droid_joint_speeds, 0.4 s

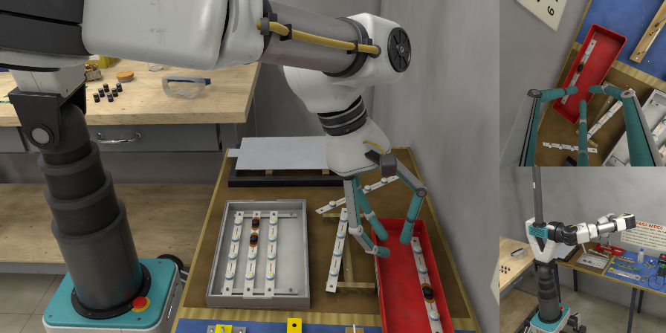R joints 105 52 -119 101 -107 57 61, 612 -245 776, 35 -3 -93, -93 9 -36, 27, tips 0 -18 199, 17 11 200, -17 11 200. Torso joints 282. Camera 483 -774 1234, -12 84 -52, 99 9 -7

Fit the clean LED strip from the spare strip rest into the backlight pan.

[-0.12, -0.20, 0.06, -0.15, 0.59, 0.33, -0.01, 0.86, 0.000, 0.000, 0.000, 0.000, 0.000, 0.000, 0.000, 0.000, 0.000, 0.000]
